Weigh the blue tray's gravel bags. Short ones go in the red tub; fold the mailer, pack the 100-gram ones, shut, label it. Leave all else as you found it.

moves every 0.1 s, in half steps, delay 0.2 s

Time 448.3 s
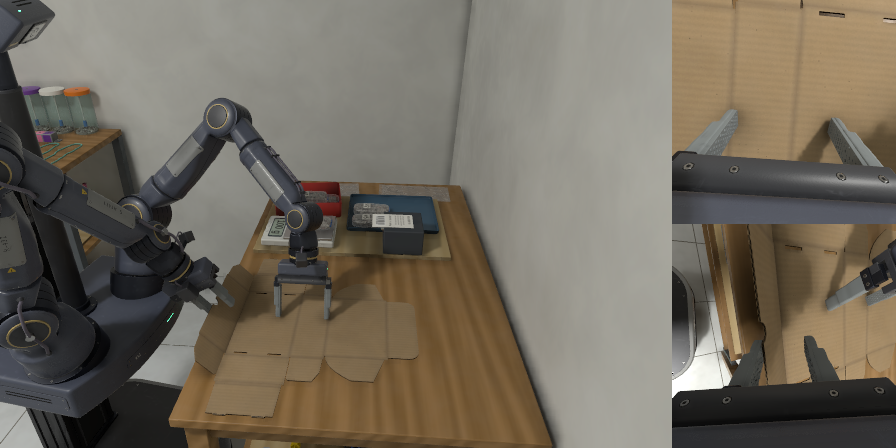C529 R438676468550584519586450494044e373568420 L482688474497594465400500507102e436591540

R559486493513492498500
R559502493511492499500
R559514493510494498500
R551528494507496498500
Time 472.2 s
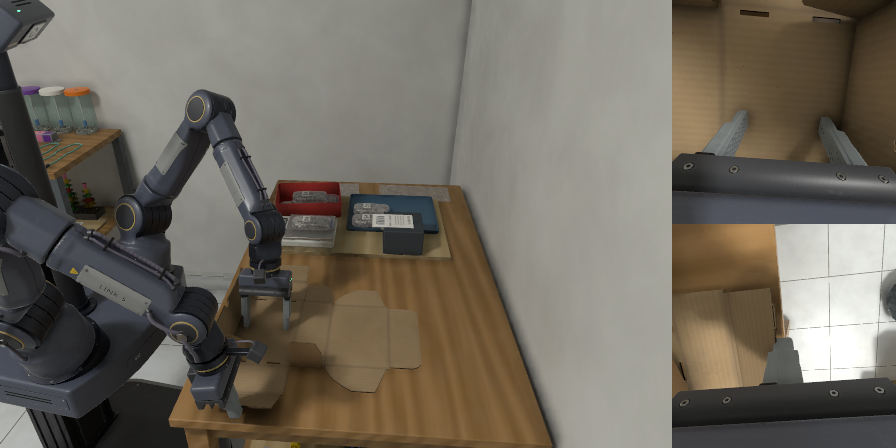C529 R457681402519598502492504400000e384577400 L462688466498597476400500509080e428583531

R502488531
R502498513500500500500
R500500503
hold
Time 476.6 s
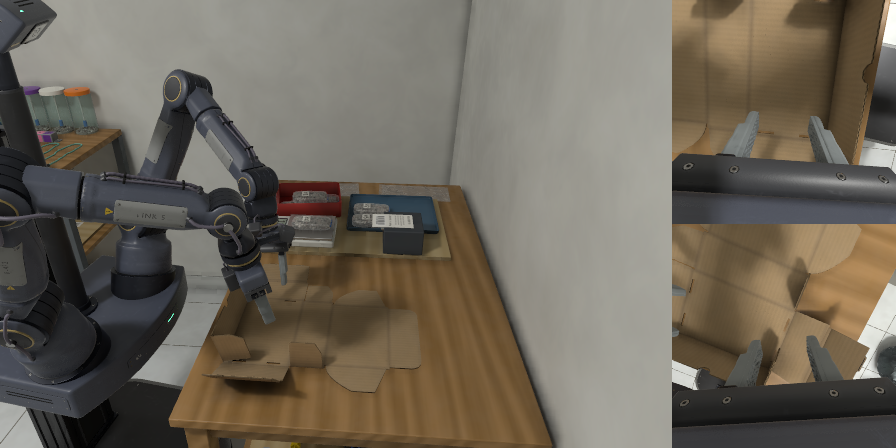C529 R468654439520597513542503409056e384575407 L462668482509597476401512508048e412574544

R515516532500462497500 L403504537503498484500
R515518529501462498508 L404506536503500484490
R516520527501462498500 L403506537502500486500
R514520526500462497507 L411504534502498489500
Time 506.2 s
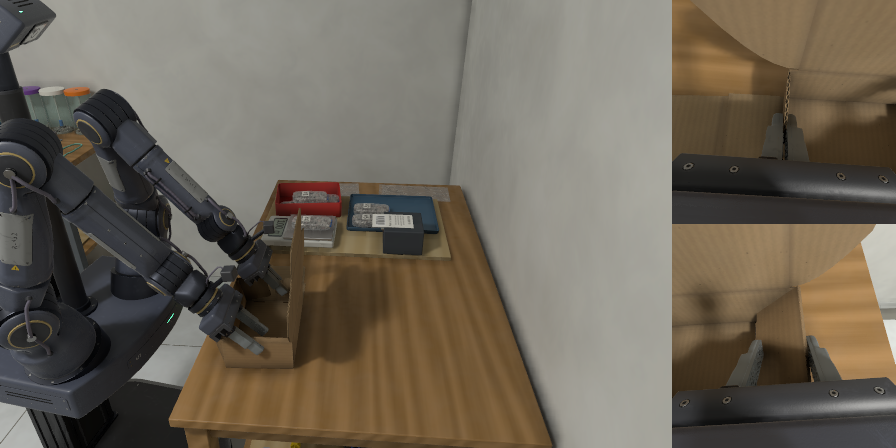C529 R464676441573568496498496400048e382570427 L471682490562578497495500400002e385575493

R480508504500500473507e551524484
R492506503500500482500e543522485
R506506500e526516488
R511506499498502499500e519512490
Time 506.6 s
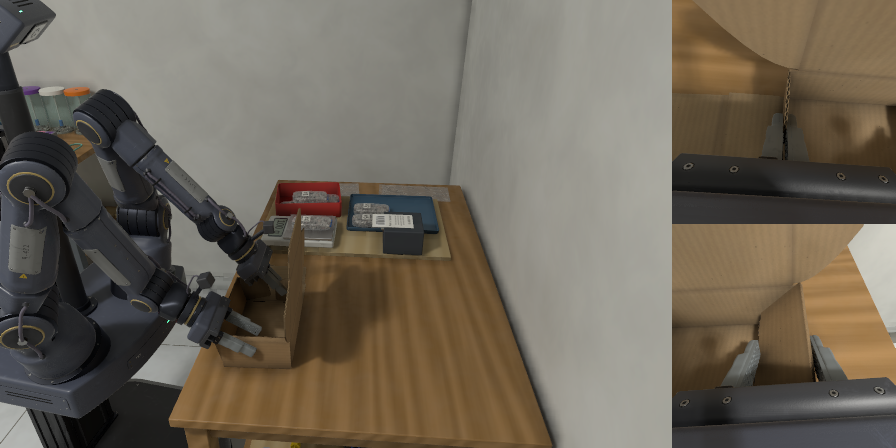C529 R461677442585552497498497400055e390574422 L471682490562578497494500400002e385575492

R514508499e519512490
R517506496e519512490
R517504496e517510493
R518502495
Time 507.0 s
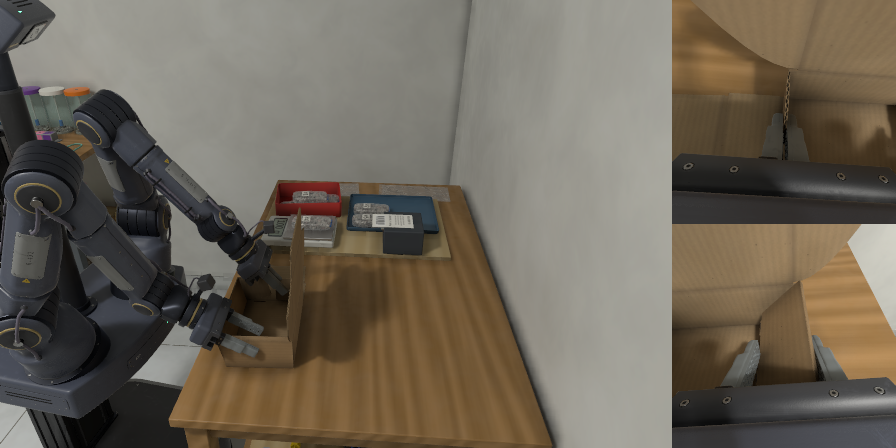C529 R462678443586552498499498400055e393576419 L471682491562578497495500400002e385575492

R518500495
hold
hold
hold
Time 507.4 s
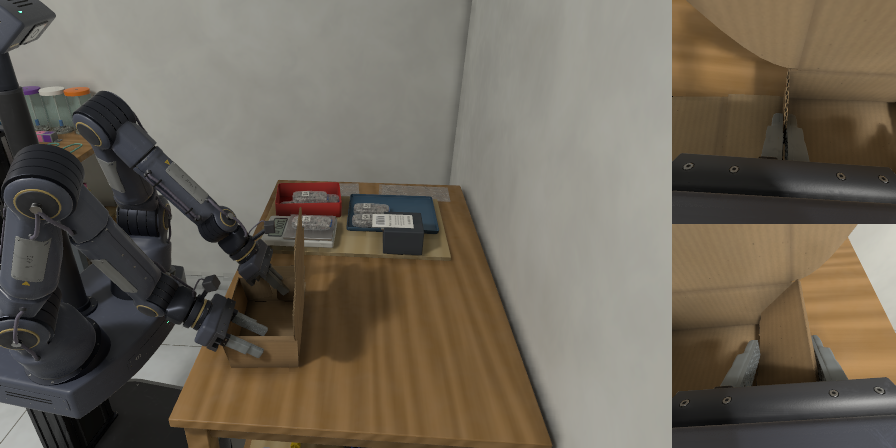C529 R465678442585552499500498400055e394577417 L471682491563578498497500400002e385576492

R511490499498506485509e528514501
R513482503497504473500e542526495
R509486505497502479500e535522499 L494500495
Re517510505
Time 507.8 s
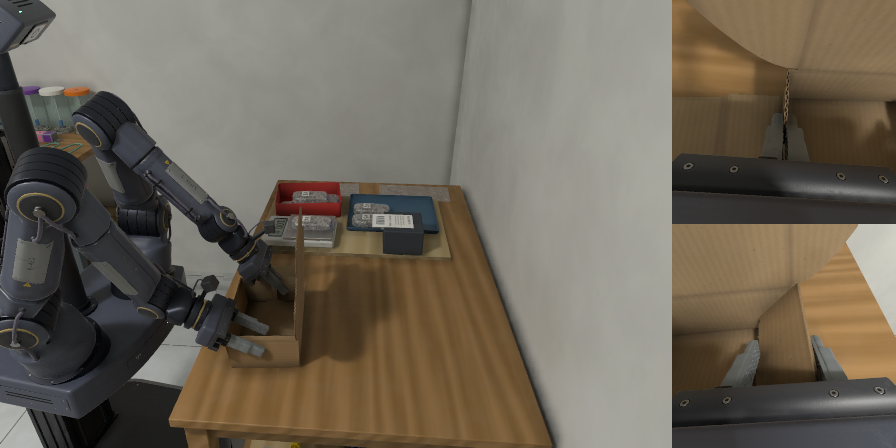C529 R466677442589546499500498400056e395578416 L471682491563578498497501400002e385576491

R507494501
R511494502497504497500
hold
R507496501
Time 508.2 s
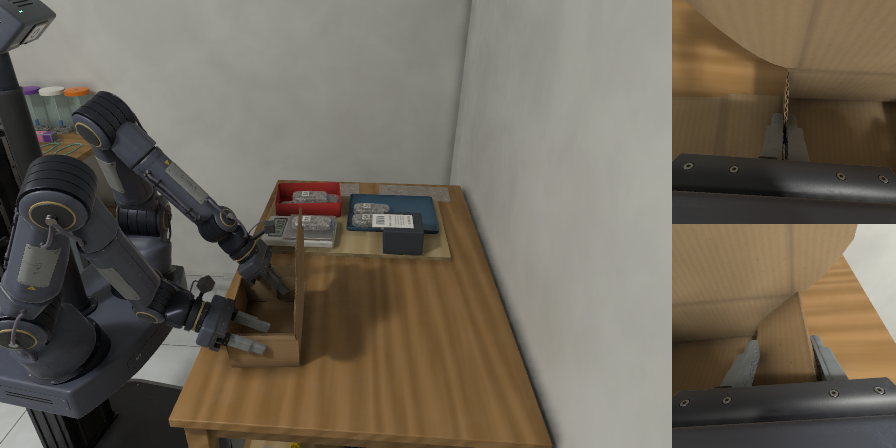C529 R466676443591541499500498400056e399580415 L471682491563578498497500400002e384576491

hold
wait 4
R503500500499500502491
R504502498499500504482e499504486
R504502495499500504500
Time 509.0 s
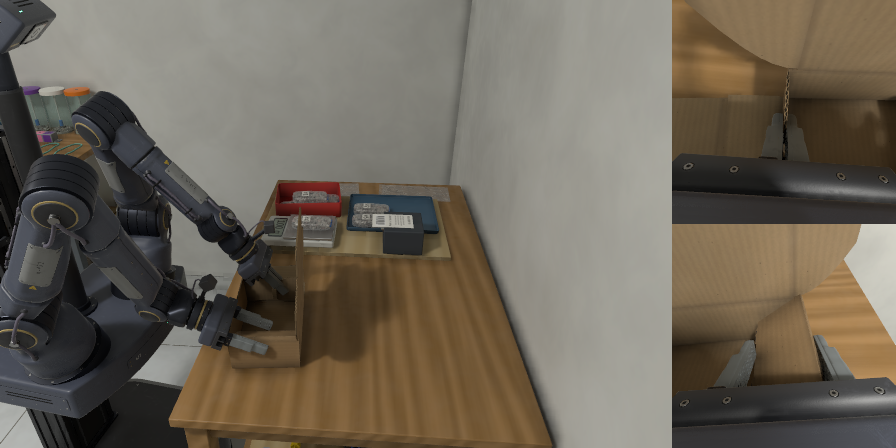C529 R467676443591541499500497400064e400580416 L471682491563578498496500400002e384576491

R502502491499502504471
R501504493498502506500
R502504494499502507490
R502504491500502506490
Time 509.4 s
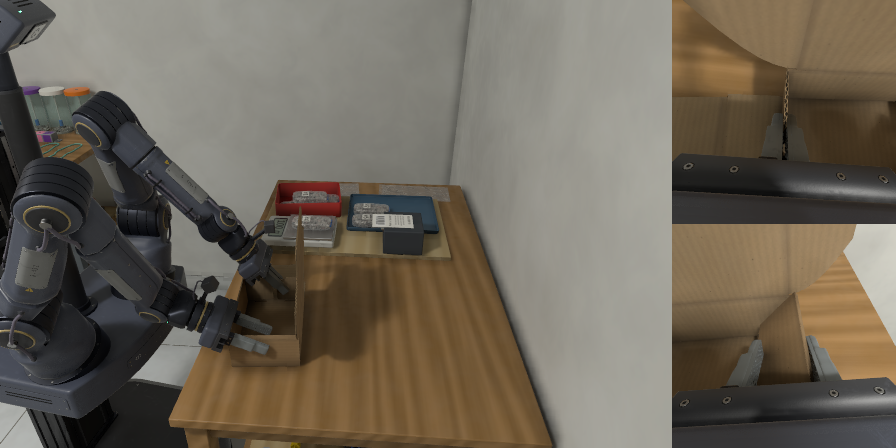C529 R467677442590544499501497400040e398580413 L471682492563578499498501400003e385576491

R502504489499502504490e498502487
R502504489497502503490e496502489
R502502489497502503500e498502493
R502502489497504503495e499502492
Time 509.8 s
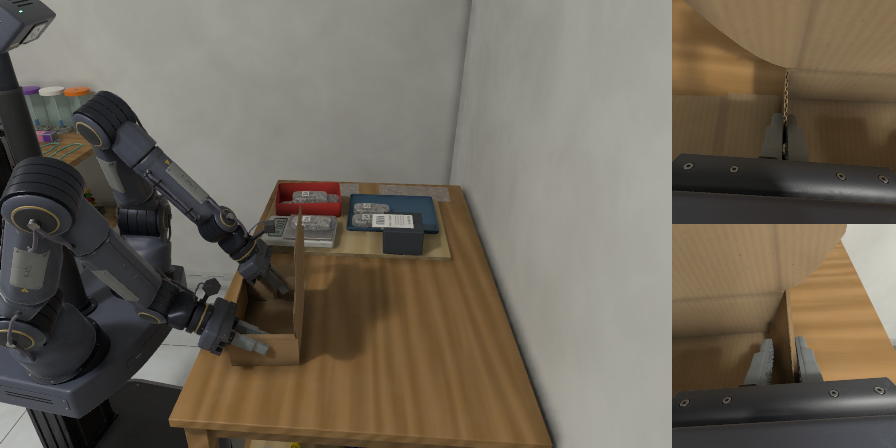C529 R467678440588548500501498400023e396580410 L471682492563578499498501400003e385576491

R503502487e502504489
Re502506489
R504500490
hold
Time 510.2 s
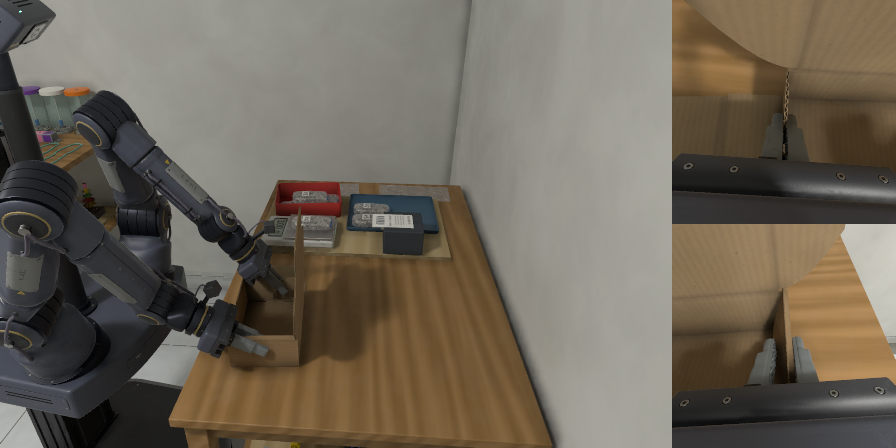C529 R467678438587550501502498400018e395580407 L471682491563578498497500400002e385576492

hold
hold
hold
hold
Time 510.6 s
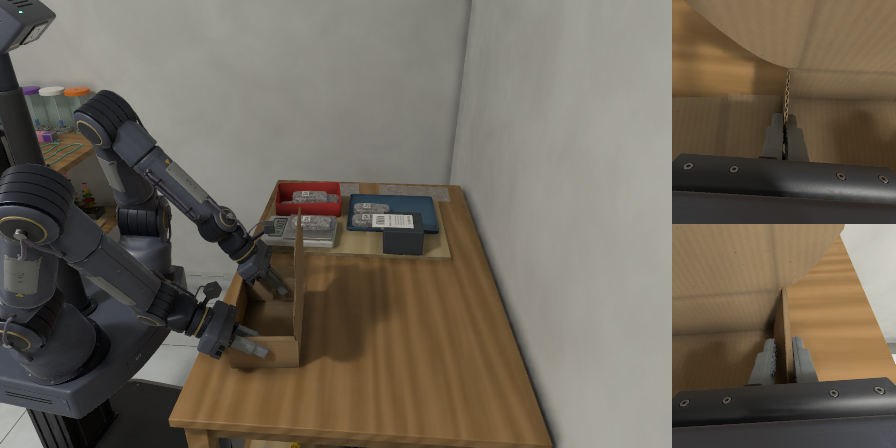C529 R467678438587550501502498400017e394580406 L471682491563578498496500400002e385575492

hold
hold
R502500494495504514500
R504502493495506530500
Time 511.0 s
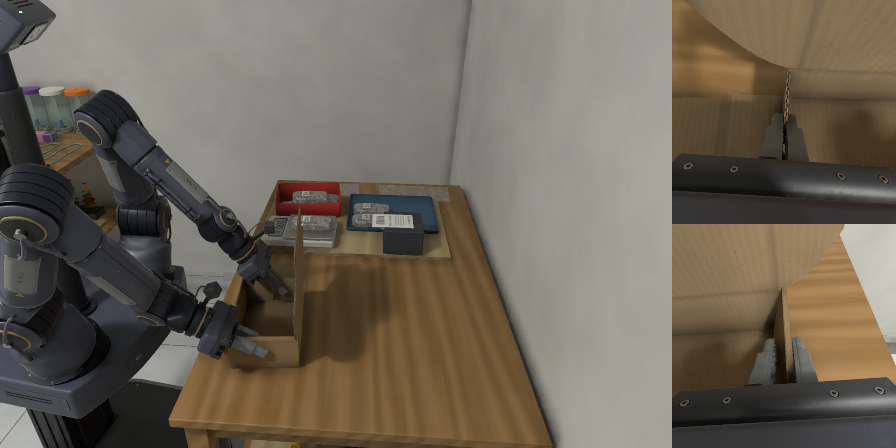C529 R467678437587550500502498400017e394580406 L471682491562578498496500400002e385575493

R507504492494508537500
R505508494493506539497
R505512497492504533500e494480561
R504514498492504527500e505486563
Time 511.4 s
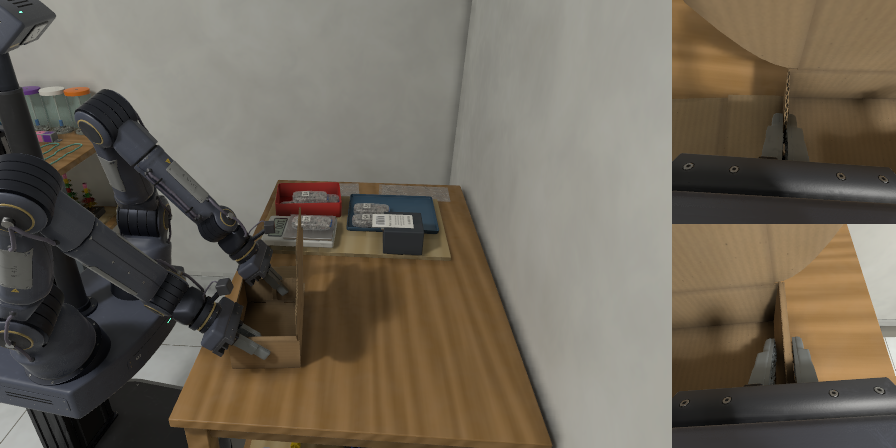C529 R468679437577564499501496400017e389577409 L471682491562578497496500400002e385575493

R504514498490504526500e513496549
R504516495487504526500
R504518495485504526500
R500518497486502519500
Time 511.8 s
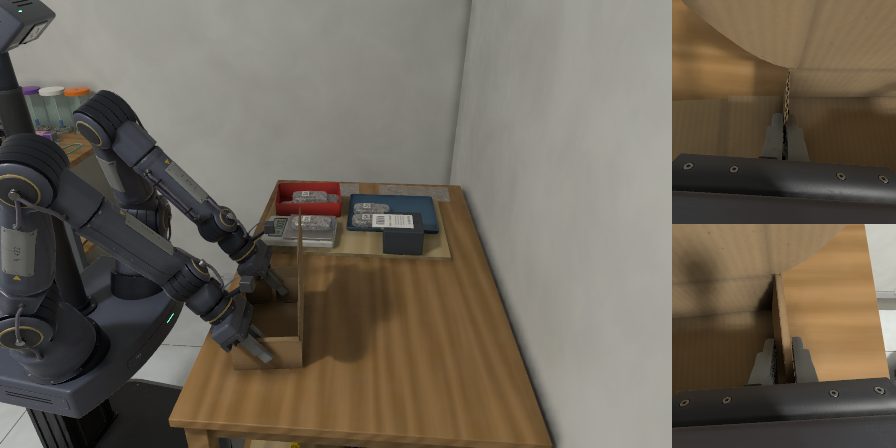C529 R469681436561579495501493400017e388574419 L471682491562578498496500400002e385575492

R500514500489502509500
R500512500
hold
R500510503494504500497
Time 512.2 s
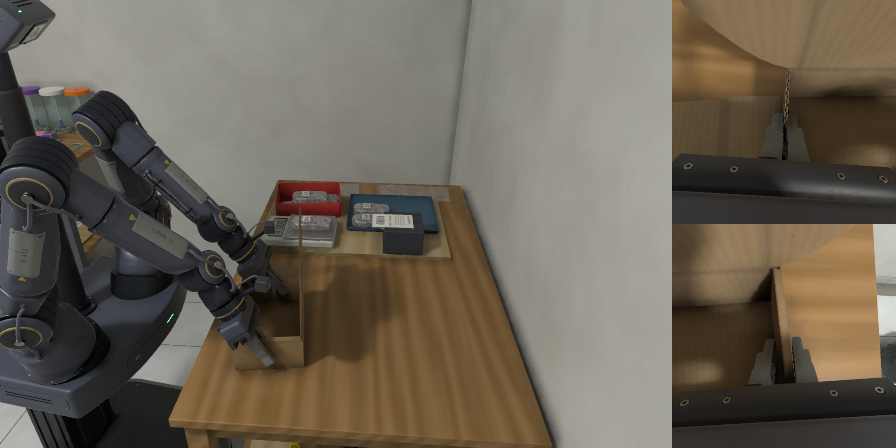C529 R469683435551585489502486401017e391575419 L471682491563578498496500400002e385576491

R500508503496504499497
R500508503496502499500
hold
hold
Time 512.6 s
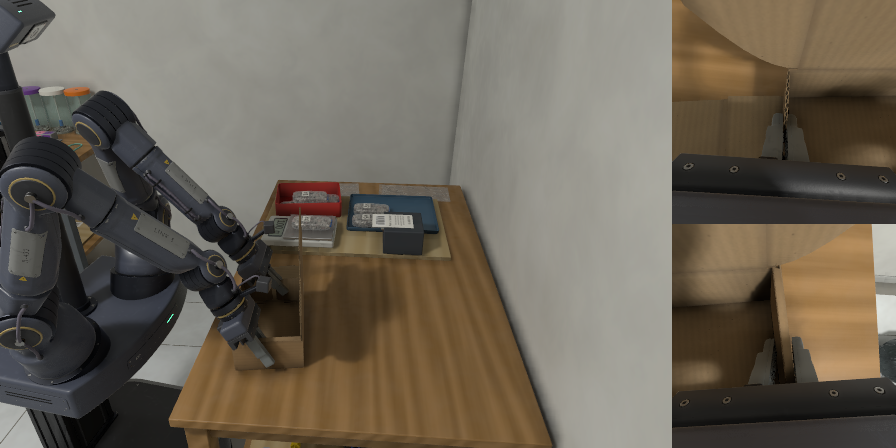C529 R469683435551585489502485401017e392575420 L471682491562578498496500400002e385576492

R507516501497498500500
R513524501497494500500
R513526498
R507524498
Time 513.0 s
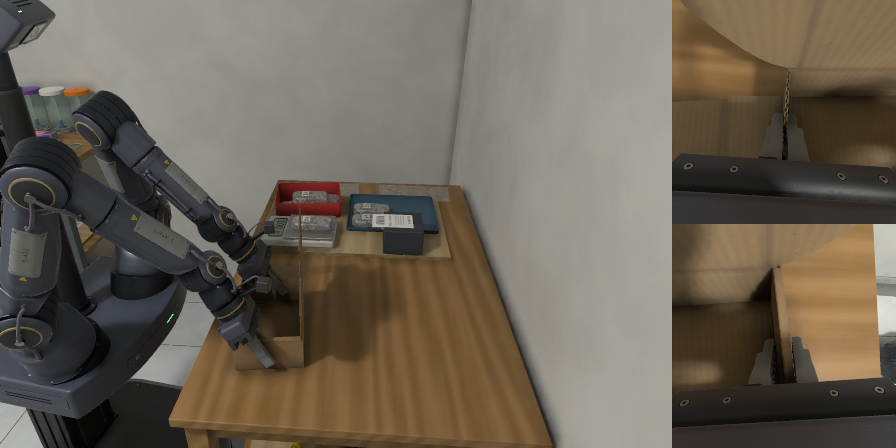C529 R469684435551586490504486401018e392575419 L471682491563578498496500400002e385576492

R507528498493502499500
R506534500
R506538500
R507538498
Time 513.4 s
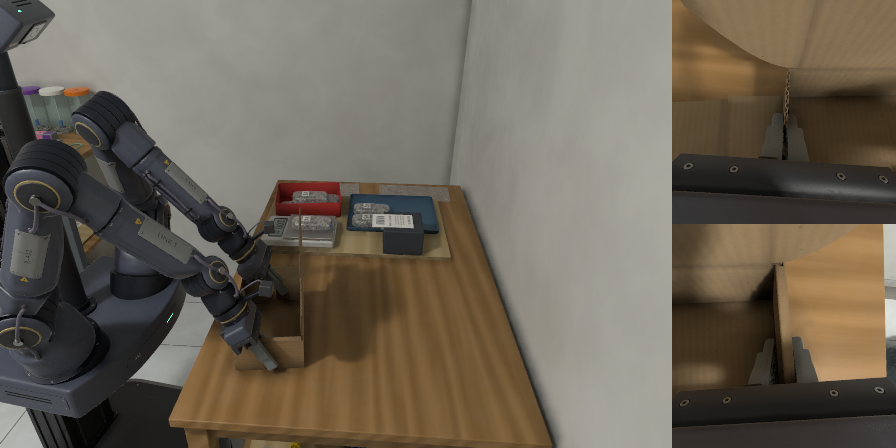C529 R470686435551586491506486401018e394576420 L471682491563578498496500400002e385576491

R502500501500500500500 L502500501500500500500
Re500500500
hold
R508502497495502490500
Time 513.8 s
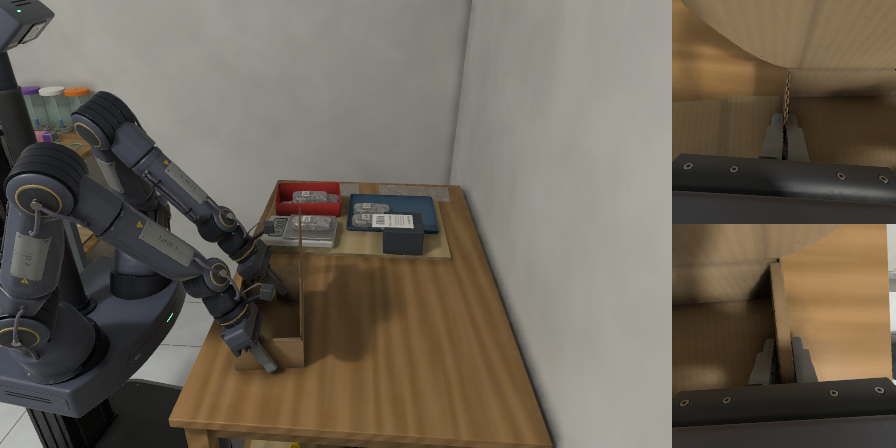C529 R469687435547588493503490401016e395577417 L471682491563578498496500400002e385576492

R507502498
L500500500500500500522
R506498500504502493500
R509492502516502488492
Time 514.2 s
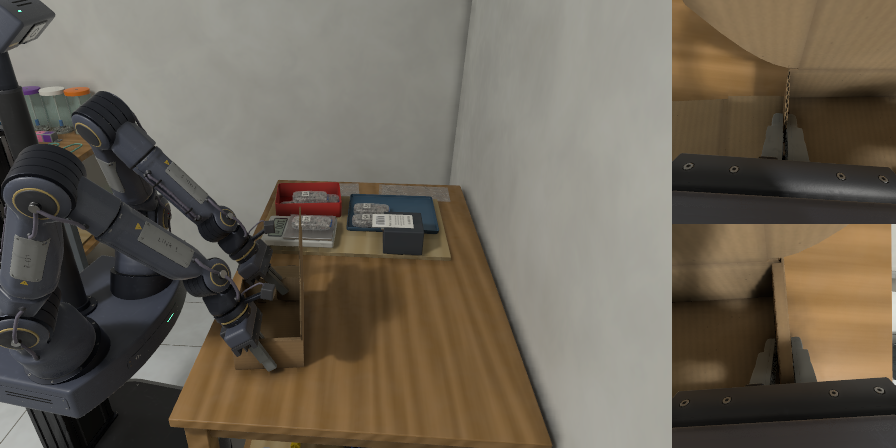C529 R469687436548587493506489401015e395577417 L471682491563578498497500400002e385576491

R507490504516502488500 L500486500
L500462500e526456616
L499442502e522454647
R503498497 L499430502
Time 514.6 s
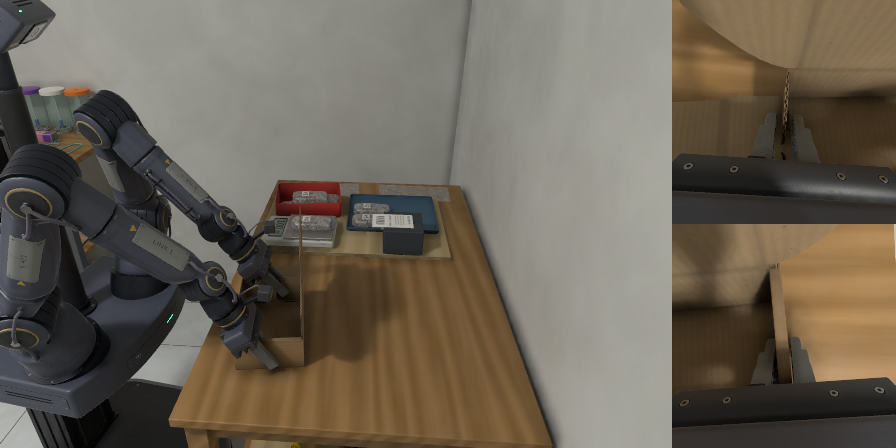C529 R470686436552585501505498400010e393576415 L471681491562578498497500400024e386574495

L499418502500500500495
R503498497500502497500 L502436525498502506500
R504498495503504497500 L507470562494502519490
R502498494504508498500 L511498587492502525500
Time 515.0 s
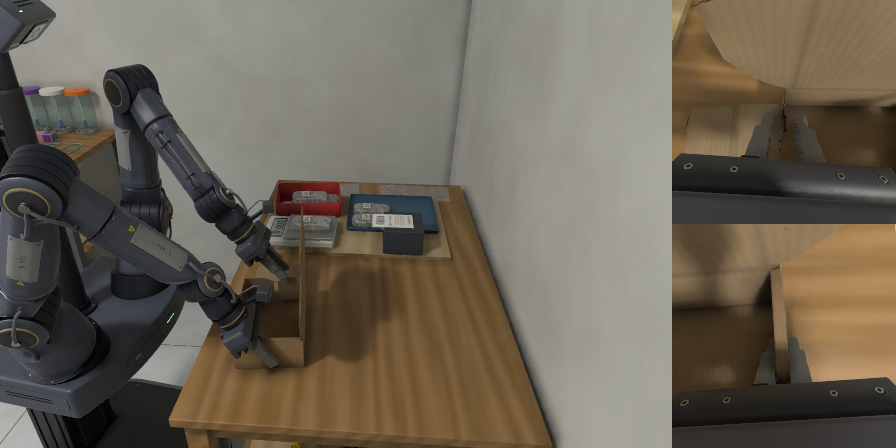C529 R470686437552585501504499400009e393576415 L471666491562578498497500400024e388567525

R502498494505508497500 L510506594490504526491
R501498496504508498500 L506520588490504526500
R500500497504508498500 L502540582489504528497
R503498497505508497500 L496556577489504528500
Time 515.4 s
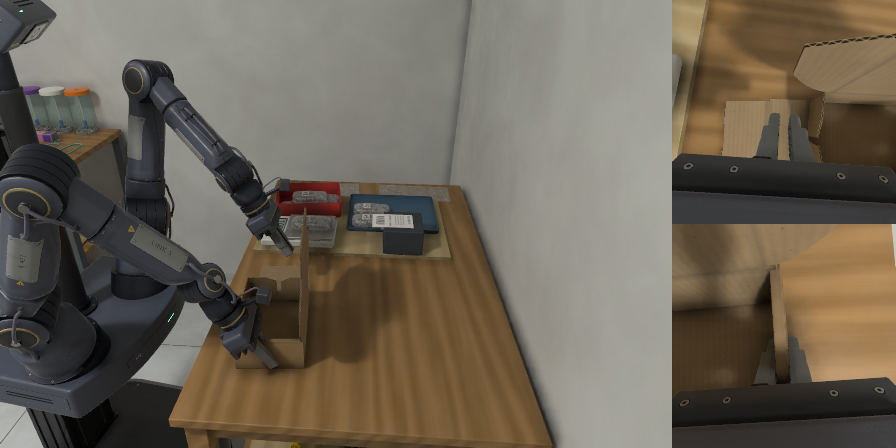C529 R470686436553585502501502400009e392576415 L473663507549587492495494400010e390568546

R500498497507508498500 L492564573490504526495
L493566571490504526500
R501498498 L493566568492504527500
R501498498501502498500 L495548551493502520500
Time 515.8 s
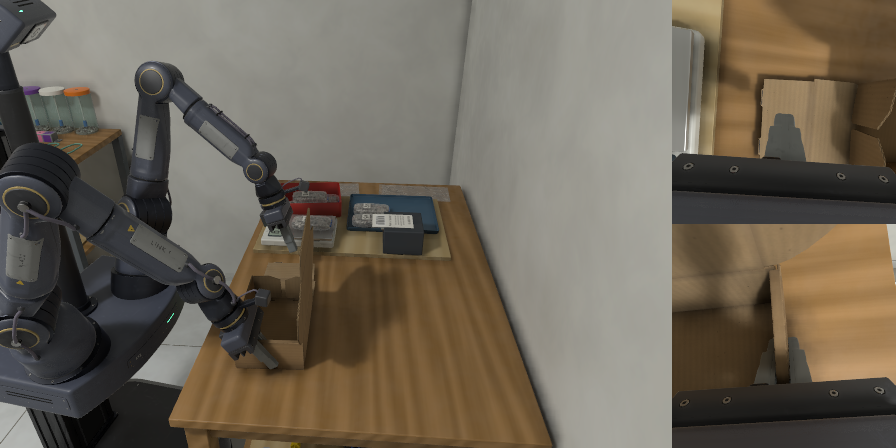C529 R470686436553585502495505400009e392576415 L473674524530594484495485401000e396570549

L496522523
hold
hold
hold
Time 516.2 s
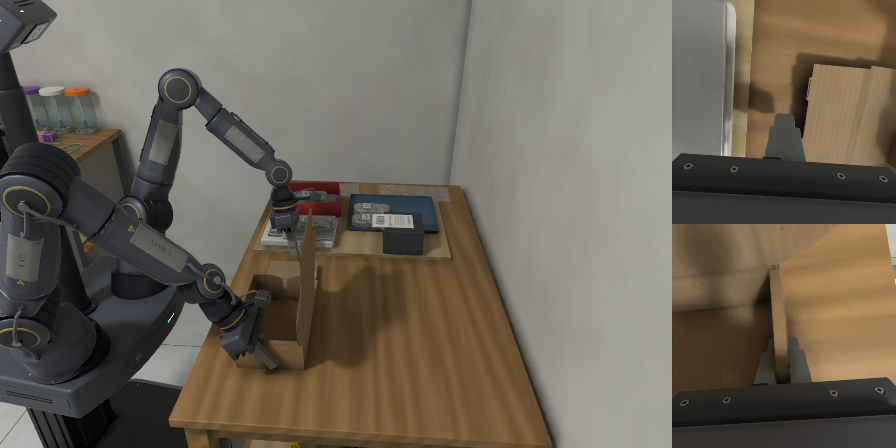C529 R471686436553585501494505400009e392576415 L473684535516596478496479402000e406573549

hold
hold
R500500494 L497498497
hold
hold
